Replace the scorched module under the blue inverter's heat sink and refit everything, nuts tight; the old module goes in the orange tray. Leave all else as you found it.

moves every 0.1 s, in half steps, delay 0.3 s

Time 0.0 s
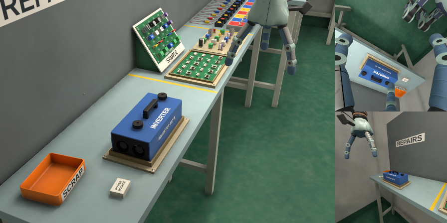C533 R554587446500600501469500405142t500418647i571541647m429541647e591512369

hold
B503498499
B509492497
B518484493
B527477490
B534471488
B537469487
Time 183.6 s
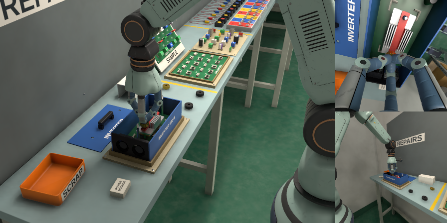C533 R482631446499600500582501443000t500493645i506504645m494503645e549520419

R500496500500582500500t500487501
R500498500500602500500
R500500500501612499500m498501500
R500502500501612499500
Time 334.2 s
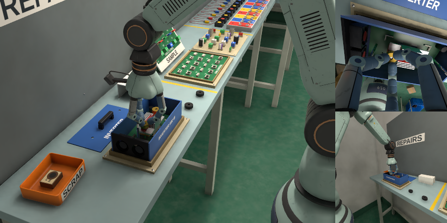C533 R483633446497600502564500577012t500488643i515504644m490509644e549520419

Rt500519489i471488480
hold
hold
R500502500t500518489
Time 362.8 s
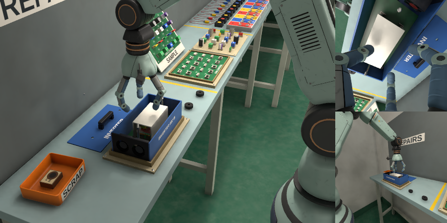C533 R478625459500600499408501540068t500458646i536521646m464521647e545522423

R423526525t500504500i496498500m503498500
R444546517t500502500i497498500m503498500
R471548509t500502500i498499500m502499500
R492536503t500502499i497498499m503498499
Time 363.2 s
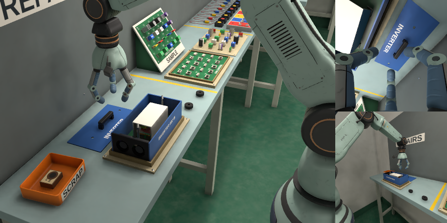C533 R457624465501600499408501539053t500465646i530517646m470517646e531533430

R500518500t500499500i501500500m500501500
Rt500502500i496498499m504498499
Rt500505499i492496498m508496498
Rt500507498i491495497m509495497
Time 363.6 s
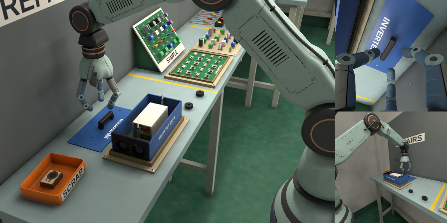C533 R450633468500600500408501539046t500469646i527516646m473515646e523541433

R500502500t500499501i503501501m497502501
R500514500i506503502
R501526499t500495502
R503538500
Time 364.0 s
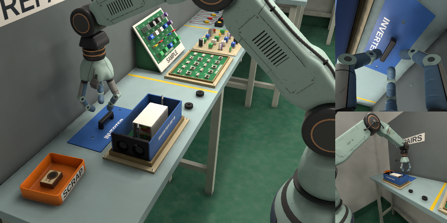C533 R450634468500600500408500539034t500473645i521512644m480512644e523541433

R500542500
R500536500
R500528500
R500514500
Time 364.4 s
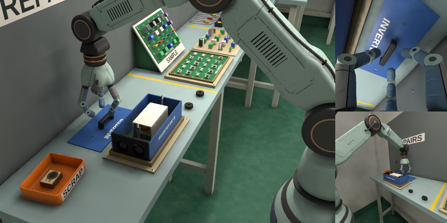C533 R450639467500600500408500539045t500469647i526515646m474515646e522542433

hold
hold
Rt500512500i490495500m510494500
hold
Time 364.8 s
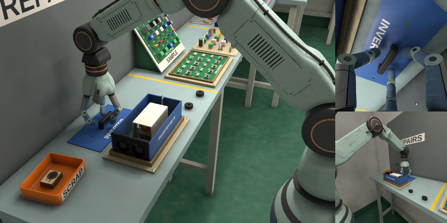C533 R450645468500600500408500539046t500469647i526515646m473516646e520544434

Rt500513500i490494500m510494500
Rt500509500i490494500m510494500
Ri496497500m504497500
Rt500500499i501500500m505497500
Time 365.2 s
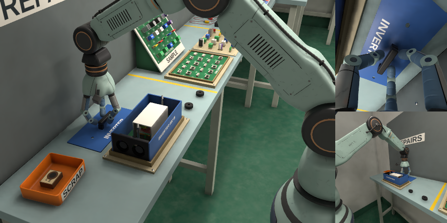C533 R450645468500600500408500539028t500479647i519511647m481511647e520544434

Rt500505498i496497498m504497498
Rt500512494i488492493m512492493
Rt500518491i480488488m517488488
Rt500519491i481487488m518487488
R500498500t500519490i488488491m512488491
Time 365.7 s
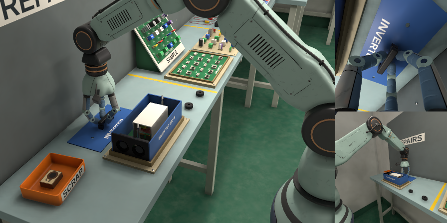C533 R450645468500600500408500539019t500482647i515510647m486509647e520544434

R500494500t500518491i492488493m510487492
R500490500i488489491m513489490
R500488500
R500488500
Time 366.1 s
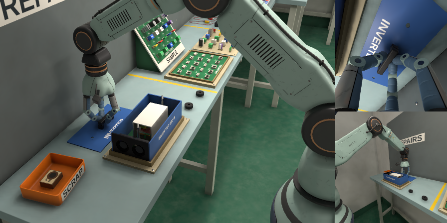C533 R450645467500600500408500539009t500484647i506508643m493508644e520544434

hold
R500496500
hold
hold
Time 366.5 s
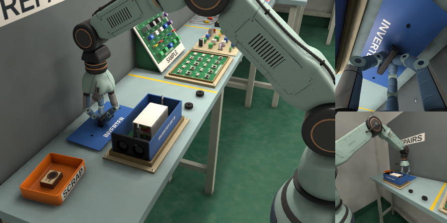C533 R450643467500600500408500539009t500484647i506508643m494508644e521544434

R500482500
R500460500m512488491
R500434500
R503416500
R511408497
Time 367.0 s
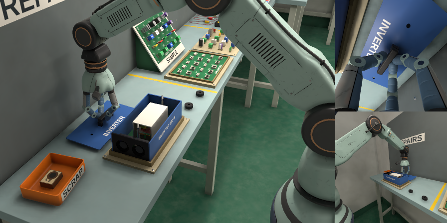C533 R450641468500600500408500539009t500484647i506508643m494508644e521543434

R526414489
R555444477
R582476466
R593494460
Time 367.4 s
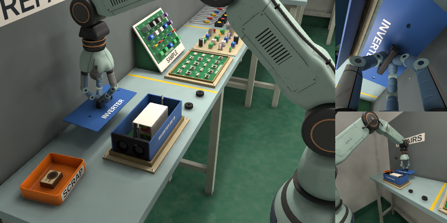C533 R451625467500600500408500539008t500484647i506508643m494508644e526537431

R596498460
R590500463
R578500468
R553508478
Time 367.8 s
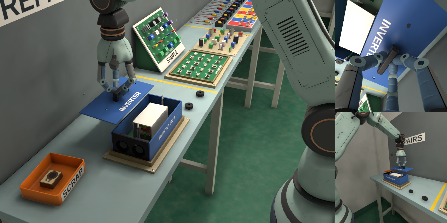C533 R466617460499600500408499539008t500484647i506508643m494508644e540525425

R528516487
R508514497
Ri489488491m511488491
R500498500
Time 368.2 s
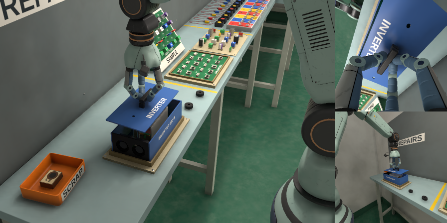C533 R483618453499600500408499539008t500484647i506508643m494508644e553518419

hold
hold
hold
R500500500500500497500
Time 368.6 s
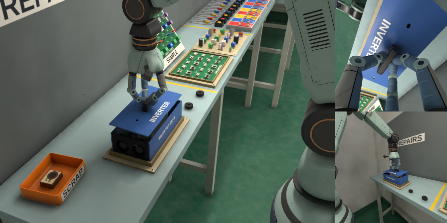C533 R484620453500600500408500539008t500484647i506508643m494508644e553518419

R499504501498500496500
R499506501497498494500
R499506501497498492500
R500506500498500493500
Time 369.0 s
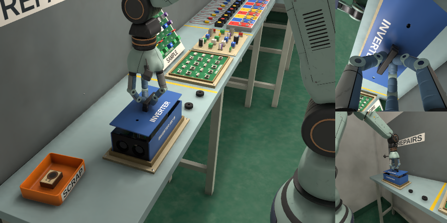C533 R484620453501600500408501539008t500484647i506508643m494508644e553518419

R500508500
R500508500
R500508500
R500508500
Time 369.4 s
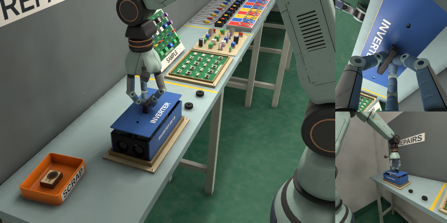C533 R484622453506600498408506538008t500484647i506508643m494508644e550520421

R500510500
R500510500
R500508500
R500506500
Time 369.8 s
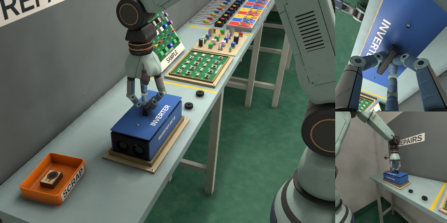C533 R484624453506600498408506538008t500484647i506508643m494508644e549520421

hold
hold
Rt500510496i495493496m505494496
Rt500499500i499500500m501500500
Rt500498500i502501500m498501500
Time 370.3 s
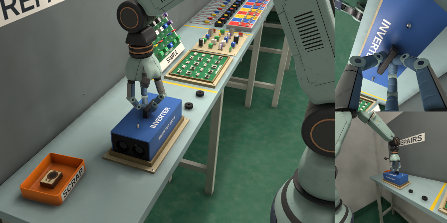C533 R484626453506600498408506538009t500483647i506508643m494508644e548520421

Rt500496500i504502500m497502500
Rt500491499i511505501m489505501
Rt500489499i516506502m485505502
Rt500493499i513504502
Ri509502502
Rt500501500m496501501
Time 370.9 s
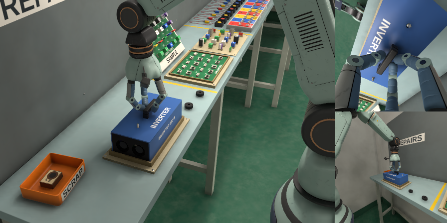C533 R484626453506600498408506538017t500478647i510510643m490510644e548521421

hold
hold
R500496500
R501486501500498500500
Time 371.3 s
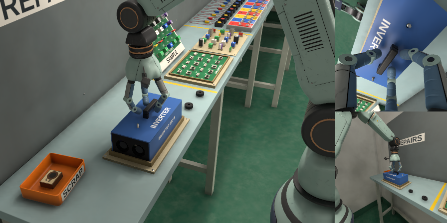C533 R484626453506600498408506538039t500472646i523514646m477514646e548521421

R503472503500496500500
R512464519499480501500t500502499i498498499m503498499
R532466545497452503500t500506498i493495497m508495497
R546476566497430503500t500502499i497498499m503498499
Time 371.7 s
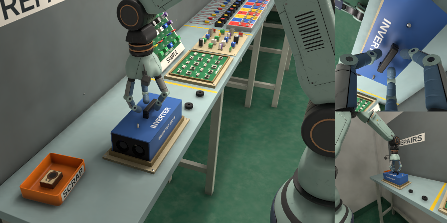C533 R484624453506600498407506537039t500472646i524514646m476514646e548520421

R555490579497416503500t500499501i502501501m498501501
R558498585497410503500
R560500586497406503500
R558500585497406503500
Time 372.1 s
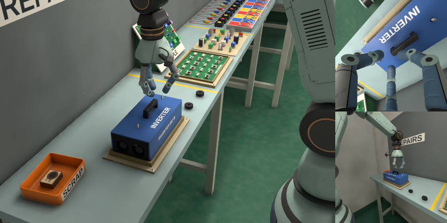C533 R492618464504600498400504499030t500476645i520511645m481511645e553518421

R558500585499408504500
R559502583500408503500
R559502583500408503500
R558502585500408503500
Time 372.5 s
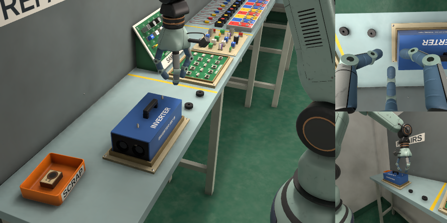C533 R504617483502600498424500435037t500473647i523513646m477513646e555518425

R558508585501408501500
R552526577503416503500
R541556559501434501500
R524578536503458500500
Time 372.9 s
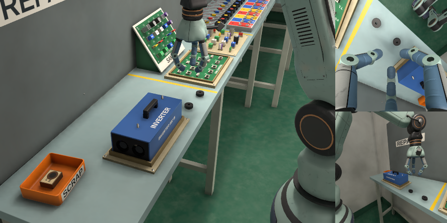C533 R517618501501600499483499402038t500473647i523513646m477513646e556520432

R508588515
R500574503501496499500
R500554497
R499530499
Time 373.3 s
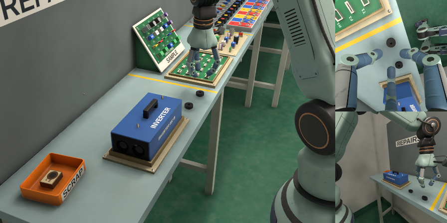C533 R525631512500600500524500403038t500473647i523513646m477513646e554525442

R499510499
hold
hold
R500500500
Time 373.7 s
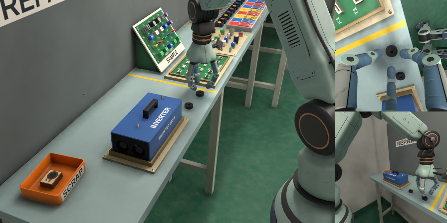C533 R525641512501600500525500403038t500473647i523513646m477513646e552528447

hold
R503510500
R503524500
R501532501
R501532501501500499500
R500524500
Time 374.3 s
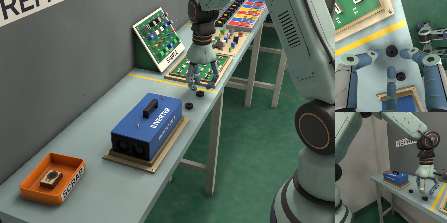C533 R525642512501600500525500403038t500473647i523513646m477513646e551529447

R500512500
hold
hold
Rt500511500i490495500m509494500
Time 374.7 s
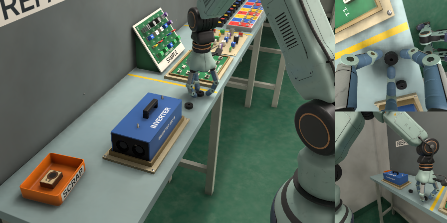C533 R525648513502600500525500403038t500473647i523513646m477513646e550531450

hold
Rt500503500i497499500m502499500
Rt500503498i495497497m506497497
Rt500507496i490493494m511494494
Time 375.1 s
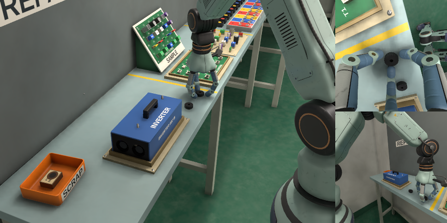C533 R525649513502600501525500403029t500478647i520512647m480511647e550531450

Rt500511495i487492493m514492493
R500496500
R500492500
R500490500
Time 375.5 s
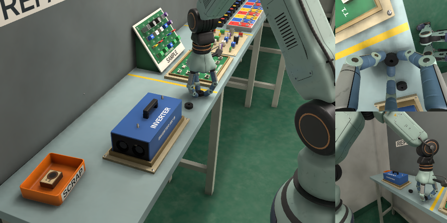C533 R525649513502600501525500403024t500481646i518510646m483510646e550531450

hold
Rm513494494
hold
hold
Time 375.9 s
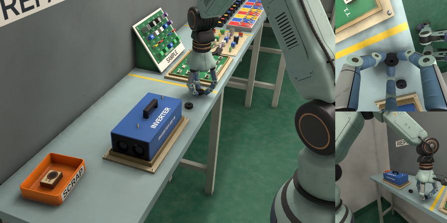C533 R525647513501600501525500403023t500481646i517510646m483509646e550531450

hold
R500480500
R500458500
R500430500
R499410499499500501500
R494400489499498501500
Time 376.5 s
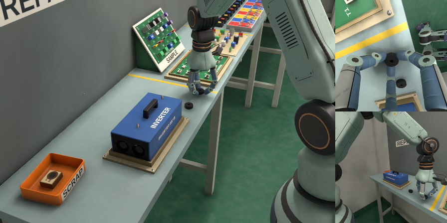C533 R525645513502600500525500403023t500481646i517510646m483509646e551530449

R486406474499494501500
R468432446499488501500
R451464423500482500500
R445486412500482500500
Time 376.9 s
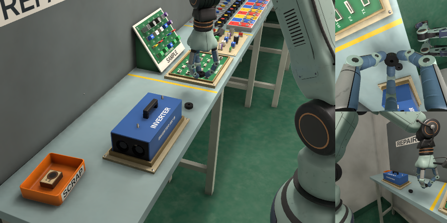C533 R525627512501600500525500403023t500481646i517510646m483509646e555524441

R443496408499482501500
R443500408497480500500
R441502407499480499500
R441502407500482500500
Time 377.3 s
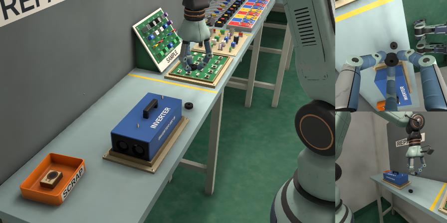C533 R515617496500600501536501407023t500481646i517510646m483509646e557519429

R441500407499482501500
R443498408499482501500
R442500409497480500500
R440500408497480500500
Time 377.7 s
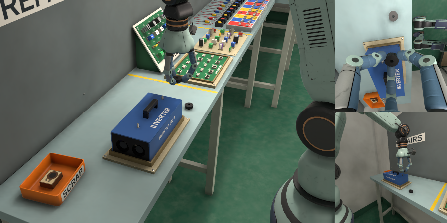C533 R503618476501600501549501413023t500481646i517510646m483509646e558517421

R442500409499482501500
R445500412499482501500
R451502420499484501500
R465510444497490500500
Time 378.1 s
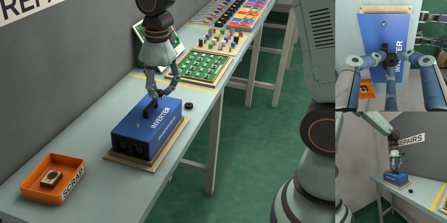C533 R490617456501600501562500421023t500481646i517510646m483509646e557516418

R480514468497494500500
R492510488
hold
hold
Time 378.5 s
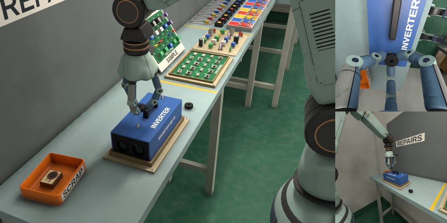C533 R480618439501600501570500429023t500481646i517510646m483509646e553517416

R499500501
hold
R500504500
R500510500
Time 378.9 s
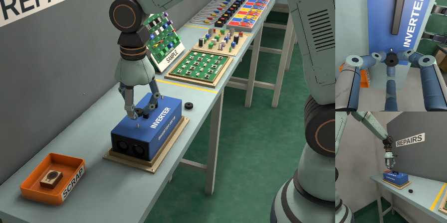C533 R479620438500600500571500429023t500481646i517510646m483509646e553518416

R500512500
R500510500
R500510500
R500510500
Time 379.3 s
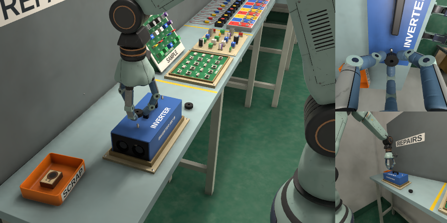C533 R478621438500600500571500429023t500481646i517510646m483509646e552518416

R500510500
R500510500
R500510500
R500512500
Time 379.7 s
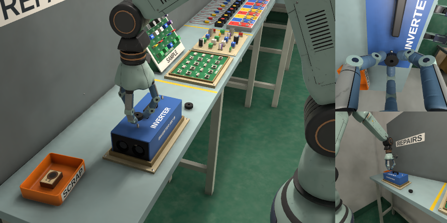C533 R478623438500600500571500429023t500481646i517510646m483509646e551518417

R500510500
R500508500
R500508500
R497508500
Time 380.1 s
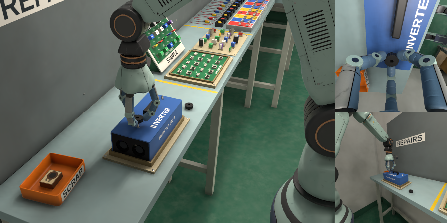C533 R478625438500600500571500429023t500481646i517510646m483509646e550519417

R497508500
R500506500
hold
R500502500t500508496i488492494m514495493
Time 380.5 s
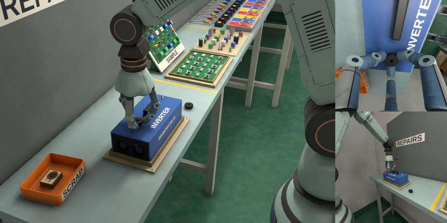C533 R478627438500600500571500429023t500481646i517510646m483509646e549519417

hold
hold
Rt500506498i491494496m510495496
Rt500502500i497498499m503498499
Rt500499500i501501500m499500500
Rt500497500i503502500m497502500
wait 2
Rt500498500m499501500
